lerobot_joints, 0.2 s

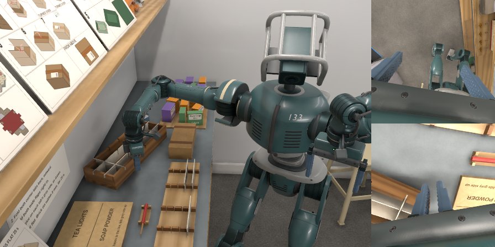R joints 84 90 -84 111 -91 90 -119, 358 -450 124, 1 -1 -100, 63 77 0, 15. L joints -14 134 41 114 137 -89 45, 340 241 343, 0 0 -100, 0 -100 0, 110. Torso joints 333. Base. Camera 1158 356 943, -71 -50 -49, -57 82 -3
{"right_j1.pos": 84.4, "right_j2.pos": 90.0, "right_j3.pos": -83.7, "right_j4.pos": 111.4, "right_j5.pos": -90.5, "right_j6.pos": 90.5, "right_j7.pos": -119.3, "right_grip.pos": 13, "left_j1.pos": -13.7, "left_j2.pos": 134.0, "left_j3.pos": 40.7, "left_j4.pos": 114.0, "left_j5.pos": 136.7, "left_j6.pos": -88.7, "left_j7.pos": 45.0, "left_grip.pos": 100, "t1.pos": 333.1, "forward.pos": 0.0, "left.pos": 0.0, "turn_left.pos": 0.0}

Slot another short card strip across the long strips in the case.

{"right_j1.pos": 83.6, "right_j2.pos": 85.2, "right_j3.pos": -82.5, "right_j4.pos": 117.2, "right_j5.pos": -90.2, "right_j6.pos": 90.9, "right_j7.pos": -123.8, "right_grip.pos": 16, "left_j1.pos": -13.7, "left_j2.pos": 134.0, "left_j3.pos": 40.7, "left_j4.pos": 114.0, "left_j5.pos": 136.7, "left_j6.pos": -88.7, "left_j7.pos": 45.0, "left_grip.pos": 100, "t1.pos": 333.1, "forward.pos": 0.0, "left.pos": 0.0, "turn_left.pos": 0.0}
